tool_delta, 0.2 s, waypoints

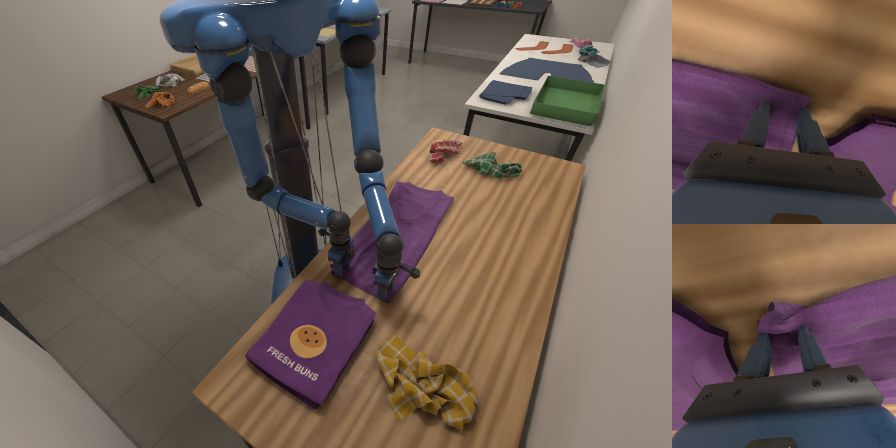R -12 972 798, 3 100 -3, 53 1 85, 40. L 134 975 699, 0 100 0, -53 0 -85, 39. Base. Camera 1798, -3 68 73, 100 4 0

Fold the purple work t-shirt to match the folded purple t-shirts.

R500499502 L500500504500500500500 B500500500
